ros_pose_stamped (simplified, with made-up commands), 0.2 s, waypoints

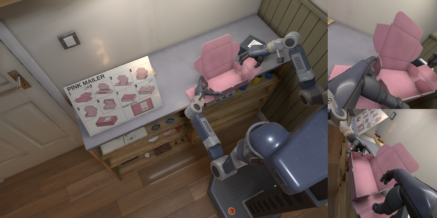R 525 -140 962, 7 9 -99, 65 75 12, 63, tips 15 8 125, 24 85 125, 7 86 125, -10 40 66, -21 39 60. L 525 76 870, 0 -90 -43, -100 -3 7, 96, tips 46 24 115, 22 -139 102, 5 -40 64, -9 -37 59, -19 -38 53. Base. Camera -21 584 1961, 44 -17 -88, -43 -90 -4
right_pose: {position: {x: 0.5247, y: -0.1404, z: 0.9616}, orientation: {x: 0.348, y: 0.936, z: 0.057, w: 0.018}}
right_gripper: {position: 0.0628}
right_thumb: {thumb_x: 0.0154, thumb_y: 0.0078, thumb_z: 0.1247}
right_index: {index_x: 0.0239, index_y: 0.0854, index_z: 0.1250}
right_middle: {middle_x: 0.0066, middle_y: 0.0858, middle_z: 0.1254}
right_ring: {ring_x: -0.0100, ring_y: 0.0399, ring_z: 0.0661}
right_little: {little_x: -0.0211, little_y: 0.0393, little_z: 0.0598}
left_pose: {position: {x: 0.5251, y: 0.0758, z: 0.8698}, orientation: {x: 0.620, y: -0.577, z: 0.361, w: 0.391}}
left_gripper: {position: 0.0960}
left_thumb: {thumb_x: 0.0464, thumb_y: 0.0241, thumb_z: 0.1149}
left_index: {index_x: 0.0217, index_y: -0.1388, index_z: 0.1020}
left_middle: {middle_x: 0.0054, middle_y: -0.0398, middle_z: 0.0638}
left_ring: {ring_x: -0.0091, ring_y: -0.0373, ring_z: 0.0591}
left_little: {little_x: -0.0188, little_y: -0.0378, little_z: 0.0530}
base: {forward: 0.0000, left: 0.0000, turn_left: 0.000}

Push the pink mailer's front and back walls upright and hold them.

right_pose: {position: {x: 0.5333, y: -0.0586, z: 0.9265}, orientation: {x: 0.454, y: 0.891, z: 0.004, w: 0.000}}
right_gripper: {position: 0.0637}
right_thumb: {thumb_x: 0.0155, thumb_y: 0.0084, thumb_z: 0.1239}
right_index: {index_x: 0.0239, index_y: 0.0856, index_z: 0.1250}
right_middle: {middle_x: 0.0065, middle_y: 0.0862, middle_z: 0.1253}
right_ring: {ring_x: -0.0101, ring_y: 0.0403, ring_z: 0.0657}
right_little: {little_x: -0.0213, little_y: 0.0394, little_z: 0.0582}
left_pose: {position: {x: 0.5231, y: 0.0737, z: 0.8632}, orientation: {x: 0.616, y: -0.577, z: 0.361, w: 0.397}}
left_gripper: {position: 0.0843}
left_thumb: {thumb_x: 0.0444, thumb_y: 0.0225, thumb_z: 0.1163}
left_index: {index_x: 0.0260, index_y: -0.1358, index_z: 0.1050}
left_ring: {ring_x: -0.0094, ring_y: -0.0365, ring_z: 0.0592}
left_little: {little_x: -0.0183, little_y: -0.0381, little_z: 0.0537}
base: {forward: -0.0002, left: -0.0001, turn_left: 0.000}
